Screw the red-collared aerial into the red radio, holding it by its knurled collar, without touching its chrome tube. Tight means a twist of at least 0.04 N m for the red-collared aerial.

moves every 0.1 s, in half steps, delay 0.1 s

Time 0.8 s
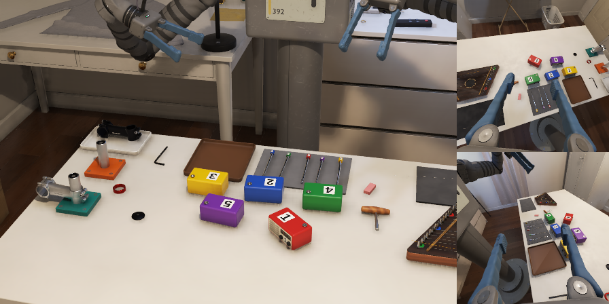C533 R467670655585537462460496408124e419703742 L570660603463577449419500559084e666650637

L452632542540484481500
L456632548540484481500
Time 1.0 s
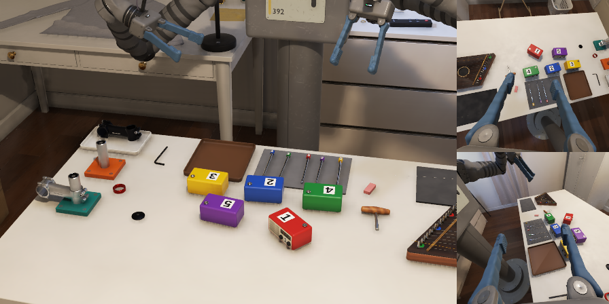C533 R467670655585537462460496408124e419703742 L566670606469584455416498555073e661652632

L459634550541484482460
L460634552541484482483
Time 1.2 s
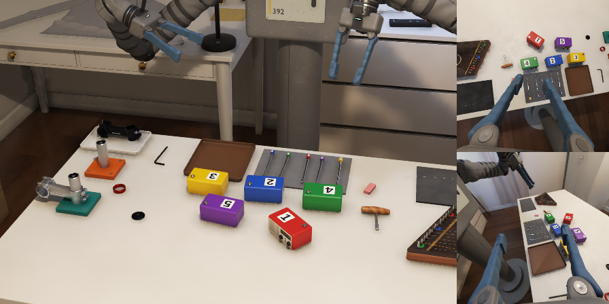C533 R467670655585537462460496408124e419703742 L562680610475590464414497551044e655655628

L463634551541482482500e432538466
L463634551542482480500
